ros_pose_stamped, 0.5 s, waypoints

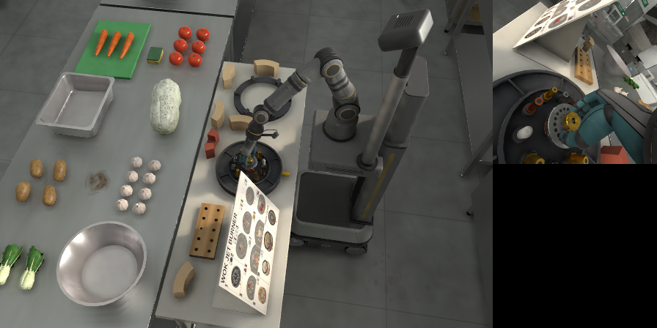R 422 235 86, -4 -10 -99, 51 85 -11, 33, tips 12 17 104, 18 62 105, 4 62 106. Base. Camera 252 1232 1560, 10 -55 -83, -99 -16 -1
pose: {position: {x: 0.4219, y: 0.2353, z: 0.0862}, orientation: {x: -0.265, y: -0.963, z: 0.053, w: 0.009}}
gripper: {position: 0.0329}
thumb: {thumb_x: 0.0123, thumb_y: 0.0166, thumb_z: 0.1039}
index: {index_x: 0.0179, index_y: 0.0618, index_z: 0.1049}
middle: {middle_x: 0.0037, middle_y: 0.0624, middle_z: 0.1055}
base: {forward: 0.0000, left: 0.0000, turn_left: 0.000}

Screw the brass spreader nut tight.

pose: {position: {x: 0.4228, y: 0.2374, z: 0.0885}, orientation: {x: 0.373, y: -0.927, z: 0.037, w: -0.013}}
thumb: {thumb_x: 0.0119, thumb_y: 0.0171, thumb_z: 0.1035}
index: {index_x: 0.0179, index_y: 0.0617, index_z: 0.1049}
middle: {middle_x: 0.0038, middle_y: 0.0624, middle_z: 0.1056}
